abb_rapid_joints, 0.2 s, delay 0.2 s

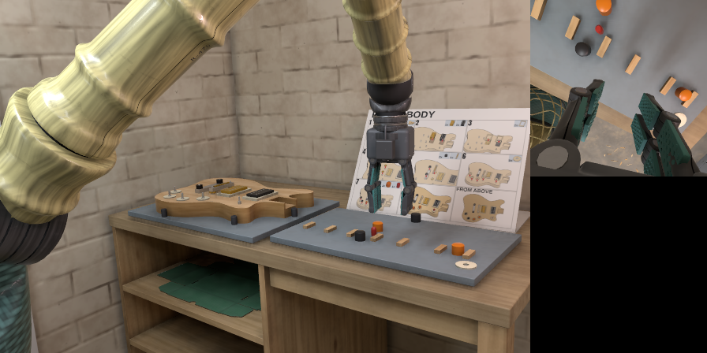R joints 158 44 1 103 -49 -60 8, 668 -529 999, 0 1 -100, 5 -100 -1, 48. Torso joints 570. Camera -277 -815 1257, 84 51 -20, 50 -86 -6
MoveAbsJ [158.3,44.4,0.8,102.9,-48.6,-59.8,8.1], vmax, fine, tool0;
g_MoveTo 48.4;
Set_torso [570.3];

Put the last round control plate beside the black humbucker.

MoveAbsJ [162.0,49.5,-5.2,98.0,-51.0,-62.5,1.3], vmax, fine, tool0;
